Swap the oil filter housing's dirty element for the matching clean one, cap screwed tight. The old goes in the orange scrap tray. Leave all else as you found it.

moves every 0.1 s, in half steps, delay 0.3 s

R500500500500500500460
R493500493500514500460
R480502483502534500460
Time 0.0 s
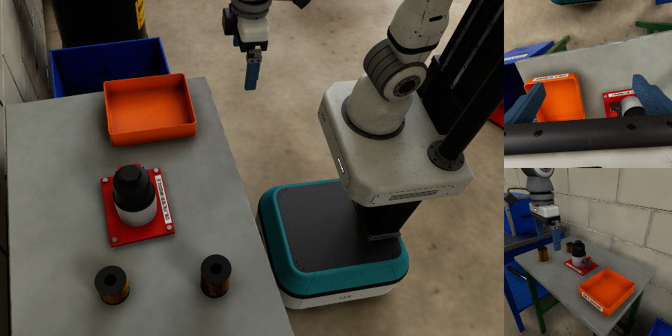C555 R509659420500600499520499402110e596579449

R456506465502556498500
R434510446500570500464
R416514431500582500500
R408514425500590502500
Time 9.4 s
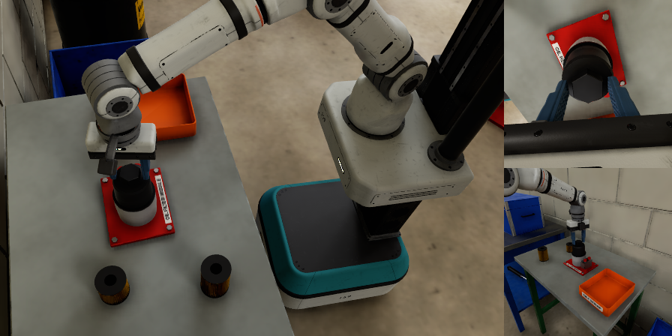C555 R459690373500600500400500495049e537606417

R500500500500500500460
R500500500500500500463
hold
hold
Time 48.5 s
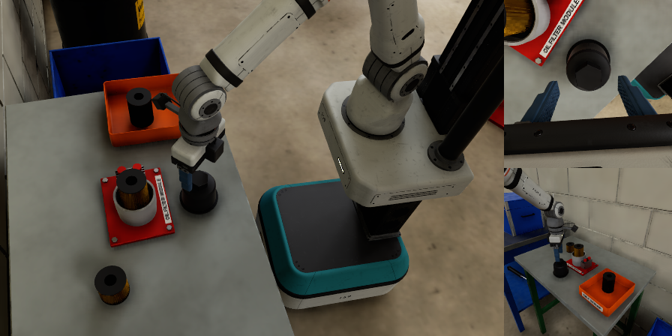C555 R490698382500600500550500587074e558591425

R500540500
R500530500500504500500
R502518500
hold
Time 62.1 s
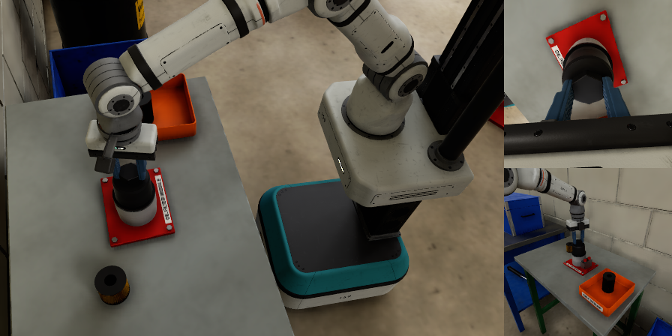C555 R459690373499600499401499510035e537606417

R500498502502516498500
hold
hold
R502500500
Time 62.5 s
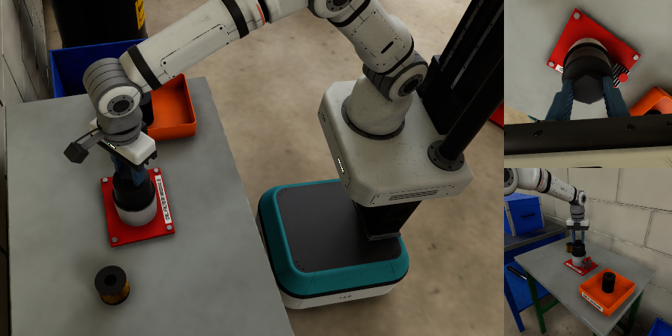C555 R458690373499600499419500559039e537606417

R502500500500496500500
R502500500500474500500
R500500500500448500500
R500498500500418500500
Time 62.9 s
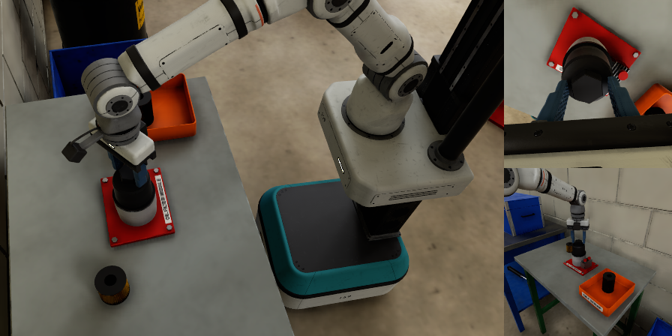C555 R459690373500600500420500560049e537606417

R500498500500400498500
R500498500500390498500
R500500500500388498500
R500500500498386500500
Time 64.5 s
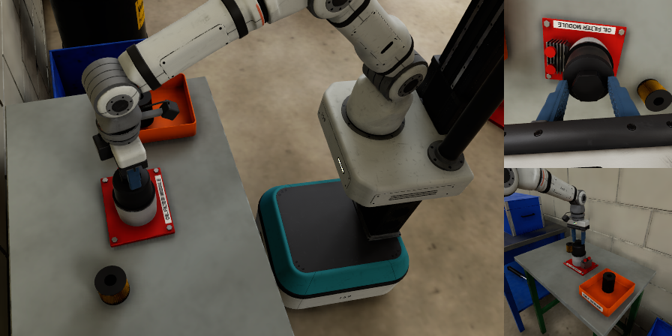C555 R459689373500600500563500423049e537606417

R502498500500386500500
R500500500500388498500
R500500500500388498500
R500500500500388498500
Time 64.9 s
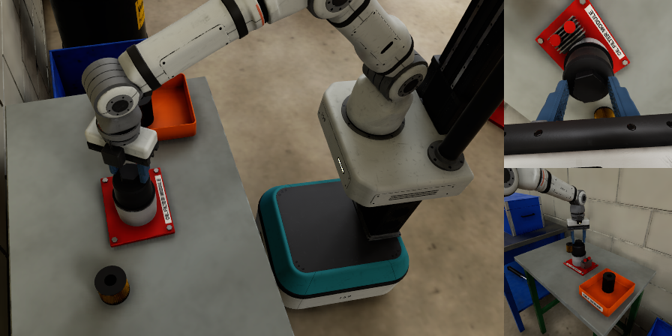C555 R459689373500600500598500482049e537606417

R502498500498386500500
R502498500498386500500
R500498502500390500500
R500500500500406500500
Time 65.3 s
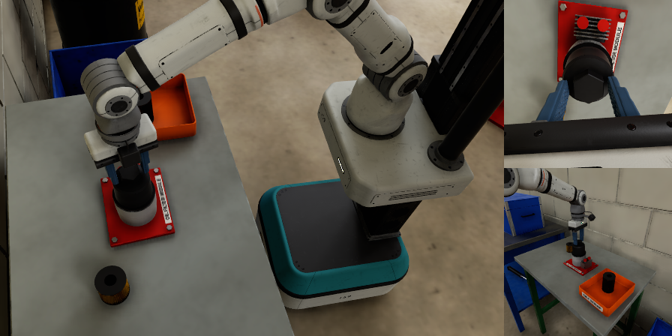C555 R459689373500600500576500565049e537606417

R500500500500426500500
R500498500500458500500
R500498500500484500500
hold
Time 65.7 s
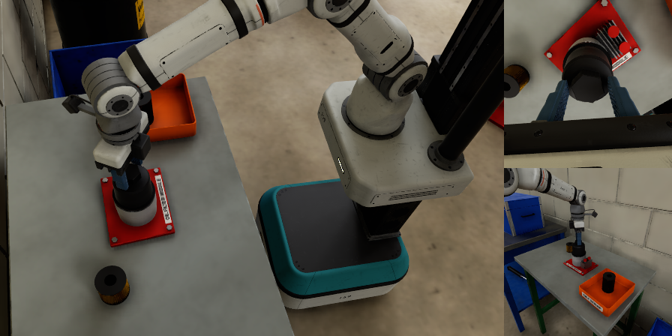C555 R459689373500600500525500597049e537606417

R500500500500500500460
R500500500500502500460
R500500500500500500460
R500500500500500500460
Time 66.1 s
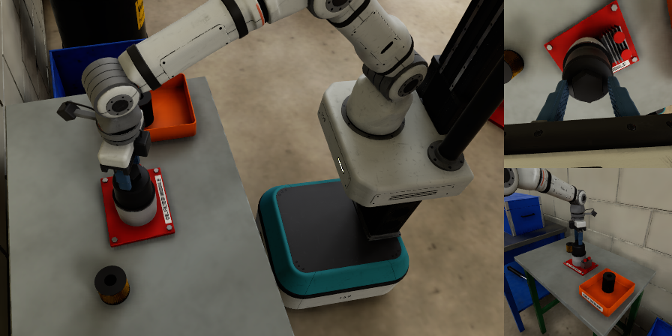C555 R459689373500600500512500599049e537606417

R500500500500500500464
hold
hold
hold
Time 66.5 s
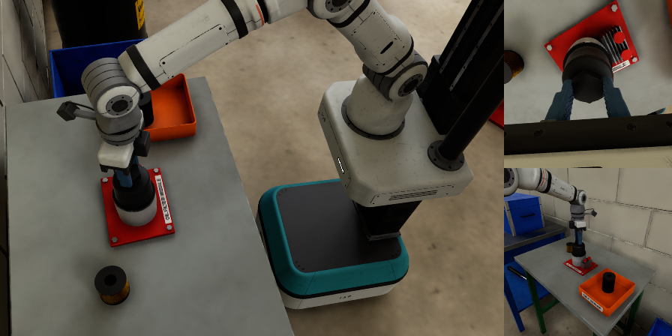C555 R459689373500600500512500599035e537606417

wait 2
R500500500500528500500
R500500500500558500500
R500500500500586500500
R500500500500604500500
R500500500500614502500
R500500500500618502500
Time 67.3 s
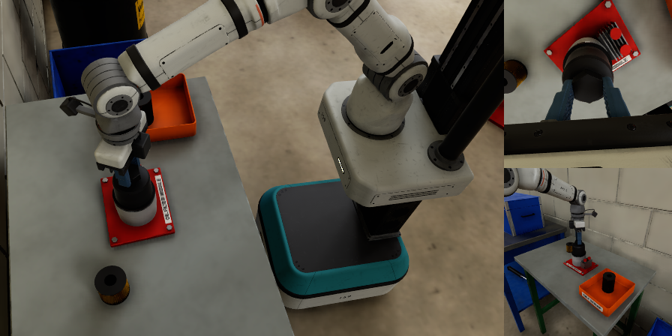C555 R459689373500600500537500593035e537606417

R500500500502618502500
R500500500502618502500
R500500500502616502500
R500500500502616502500
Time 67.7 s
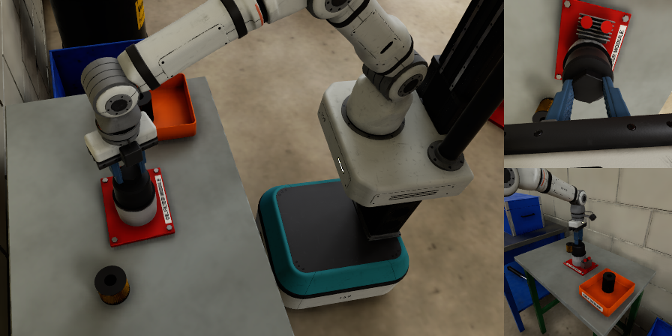C555 R459689373500600499588500547035e537606417

R500500500502618502500
R500500500504618502500
R500500500504618500500
R500500500504616500500
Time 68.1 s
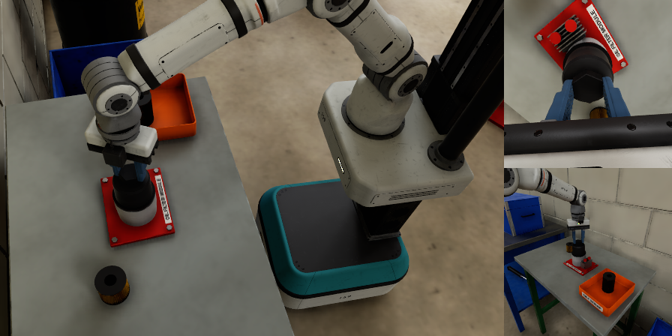C555 R459689373500600499591499458035e537606417

R500500500504616500500
R500500500504618500500
R500500500504618500500
R500500502504618500500
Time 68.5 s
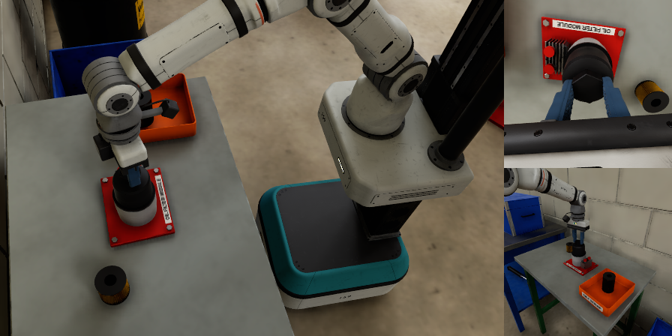C555 R459690373500600498531498405035e537606417

R500500502504616500500
R500500502504616498500
R500500502502618498500
R500500502502614498500
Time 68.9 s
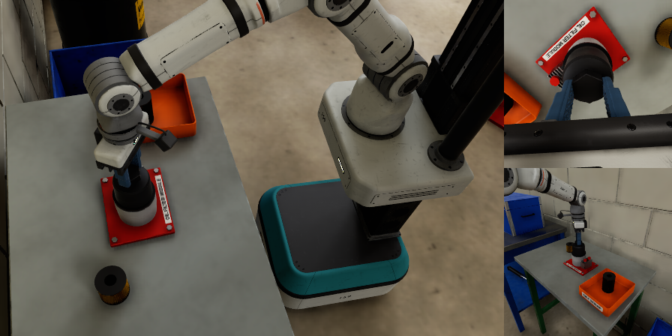C555 R459690373500600498460498408035e537606417

R500500502502598498500
R500500502502576498514
R500500502502546498500
hold
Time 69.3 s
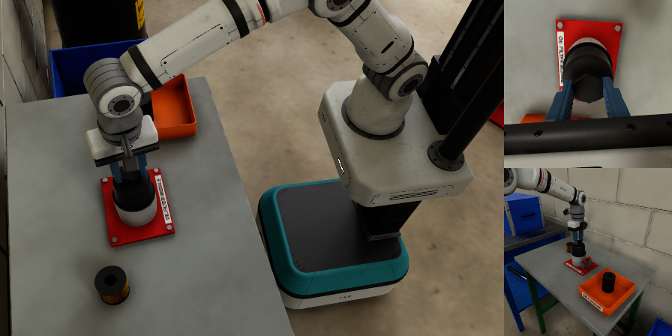C555 R459690373499600499406499466035e537606417

hold
hold
hold
R500498500500494500500
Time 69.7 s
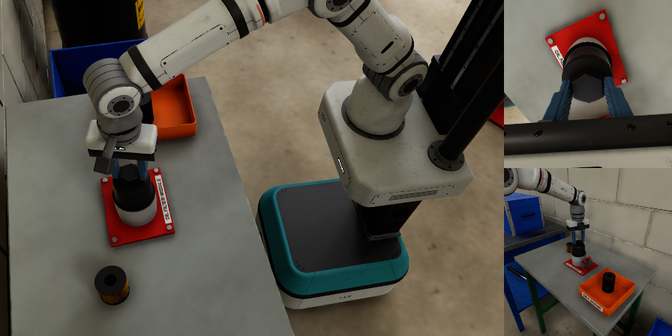C555 R459690373499600499400499502044e537606417

R500498500500472500500
R500498500500446500500
R502500500500416500500
R502500500500396498500
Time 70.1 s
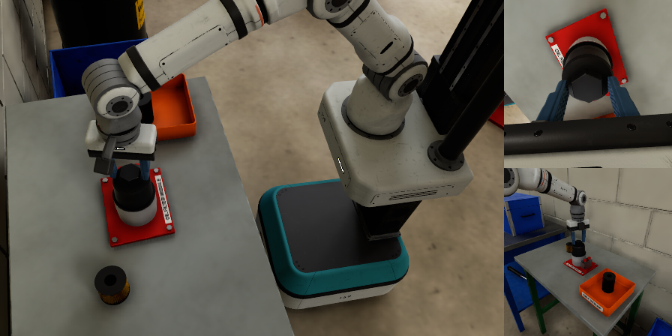C555 R458690373500600500400500499049e537606417

R500500500500386498500
R500500500500382498500
R500500500498382500500
R500498500498382500500
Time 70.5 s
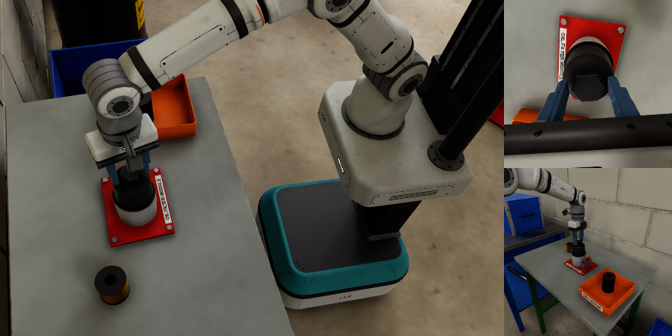C555 R459690373500600500419500442049e537606417

R500498500500384498500
R500500500500384498500
R500500500500384500500
R500500502500382500500
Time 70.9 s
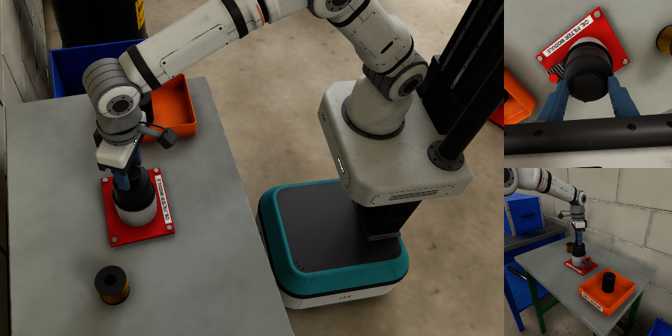C555 R459690373500600499488499401049e537606417

R502498500500382500500
R500500498500384498500
R500500500500384498500
R500500500500382500500
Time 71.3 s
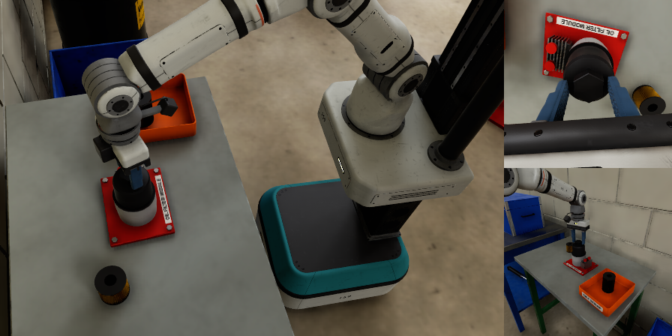C555 R459690373500600500572500431049e537606417

R500500500500382500500
R502498500500384500500
R500500500500384498500
R500498500500386498500
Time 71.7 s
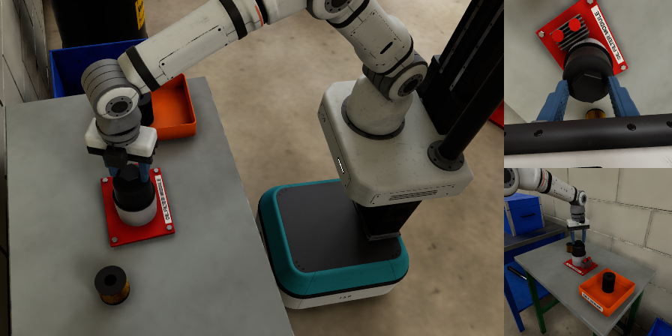C555 R458690373500600500600500495049e537606417

R500500500500402500500
R500500500498424500500
R502500500498456500500
R500500502500482500500
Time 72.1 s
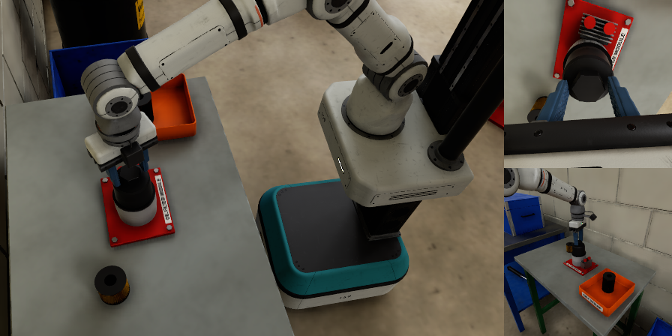C555 R458690373500600500573500569049e537607417

hold
R500498500500500500460
R500498500500502500460
R500500500500502500460
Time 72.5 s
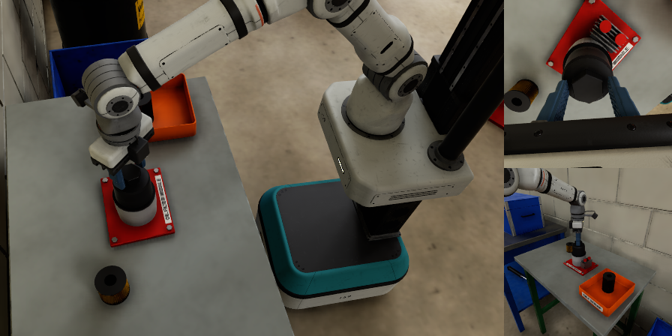C555 R459690373500600500551500586049e537606417

R500500500500500500461
hold
hold
hold
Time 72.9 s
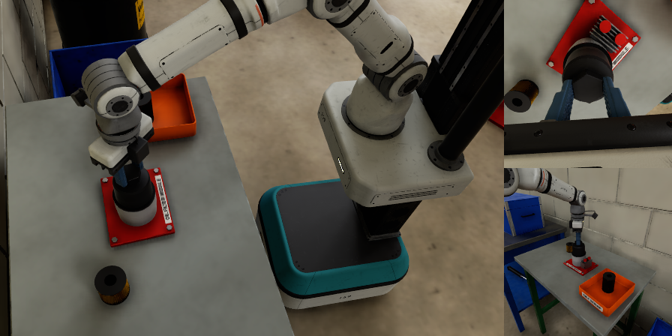C555 R458690373500600500552500585036e537606417

hold
R502500500500526500500
R502500500500556500500
R500500500500586500500
R500500500500604500500
R500500500500612502500
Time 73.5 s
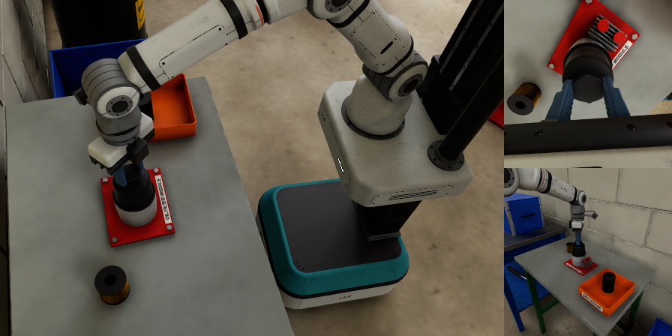C555 R459690373500600500561500579035e537606417

R500500500502614502500
R500500500502616502500
R500500500502616502500
R500500500502616502500
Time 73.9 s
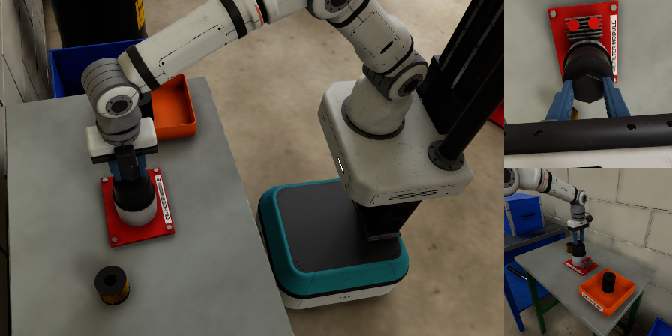C555 R459690373500600499598500519035e537606417

R500500500502616502500
R500500500502616502500
R498500500504614502500
R498500500504614500500
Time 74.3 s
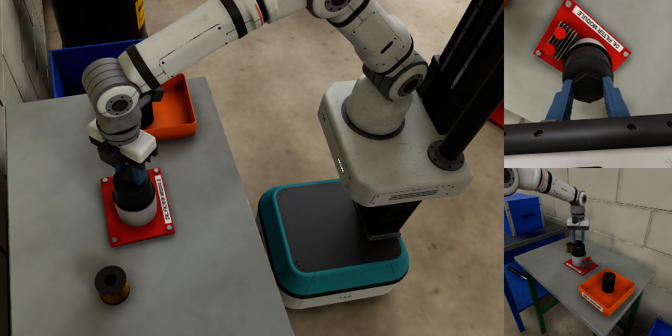C555 R459690373500600499575499434035e537606417

R498500500504614500500
R498500500504616500500
R498500502504616500500
R498500502504616500500
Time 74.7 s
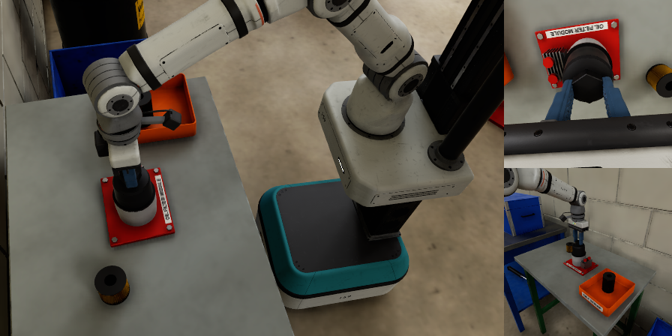C555 R459690373500600499514498401035e537606417

R498500502504614500500
R500500502504614500500
R500500502502616498500
R500500502502616498500
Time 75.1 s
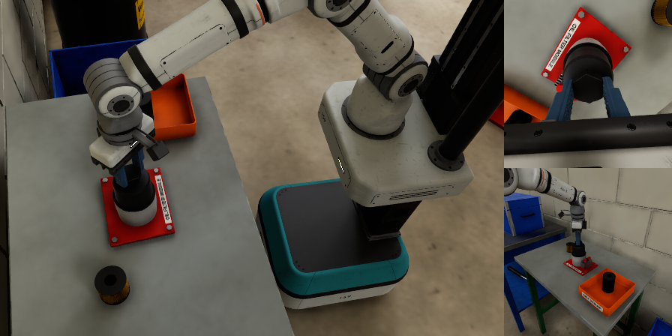C555 R459690373500600499438499422035e537606417

R500500502502612498500
R500500502502600498500
R500500502502586498500
R500500502502566500500
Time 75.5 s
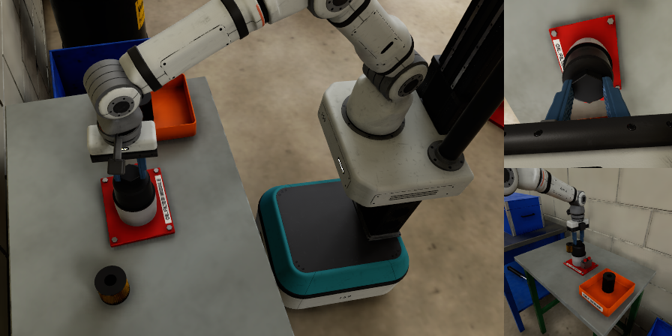C555 R459690373499600499400499491035e537606417

R500500502502552500500
R500500502500538500500
R500500502500526500500
R500500502502514500500
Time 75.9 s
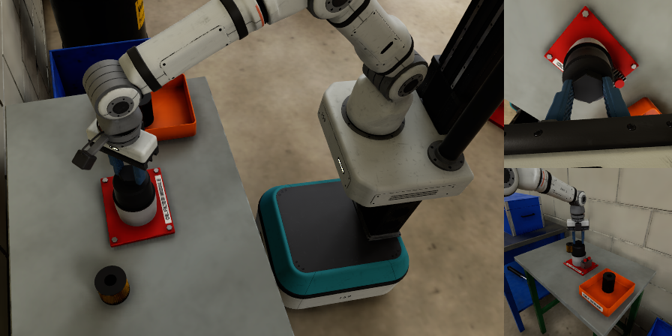C555 R459690373500600499410500544035e537606417

hold
hold
R500500502500508500519
hold
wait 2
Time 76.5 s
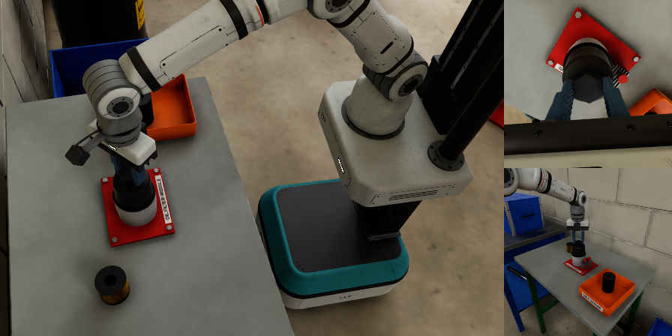C555 R459690373500600499416500555035e537606417

hold
hold
R502496500500502500540
R502482500500502500540
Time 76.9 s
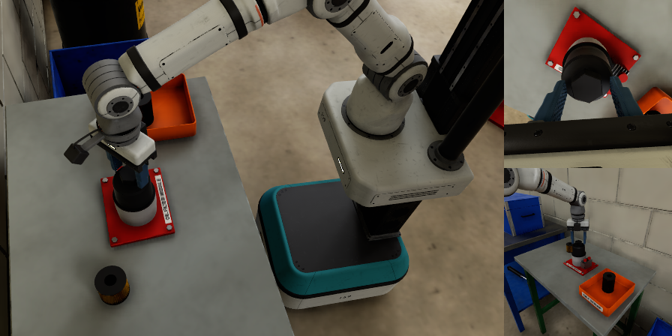C555 R458690373500600499418500557054e537606417

R502460500500500500540
R508432503500500500538
R521412507
R547412514
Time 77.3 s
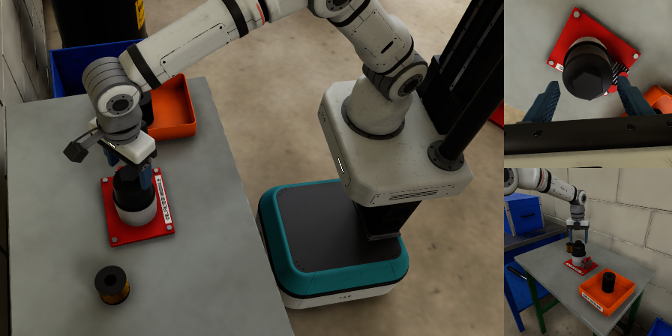C555 R459688373500600500419500558076e537606417

R564428518
R562452518
R547470514
R525488507
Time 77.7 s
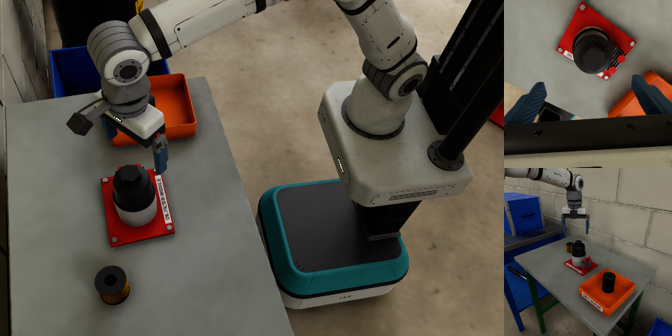C555 R467670376499600499419500558110e547597422

R510496503
hold
hold
hold
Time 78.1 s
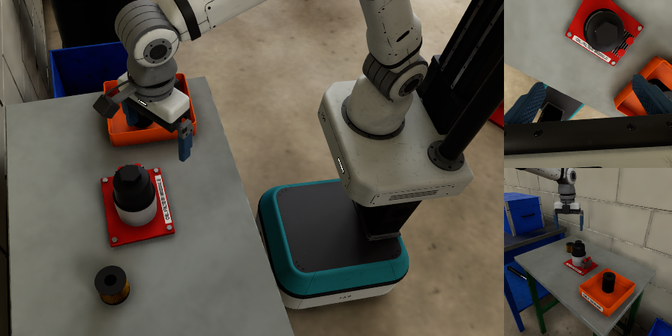C555 R473667378500600499418500558110e553593424

hold
hold
hold
hold
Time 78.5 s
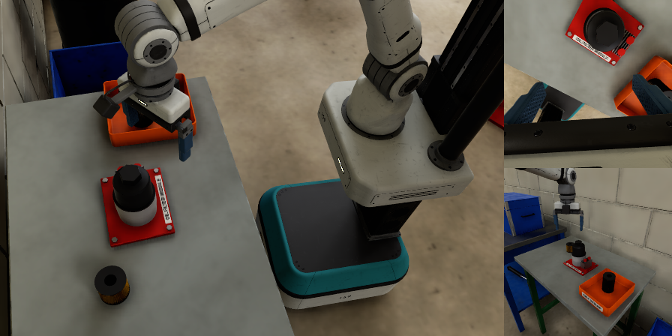C555 R473667378500600499418500558110e553593424

hold
hold
hold
hold
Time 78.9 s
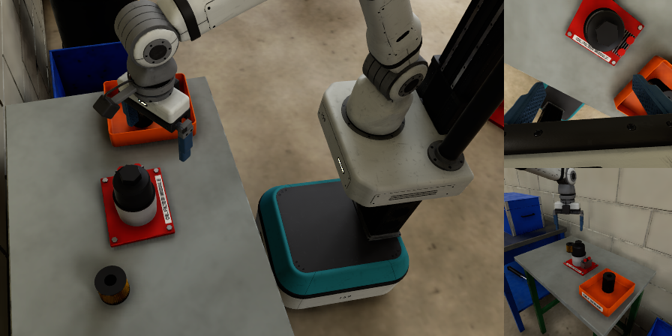C555 R473667378500600500418500558110e553593424

done
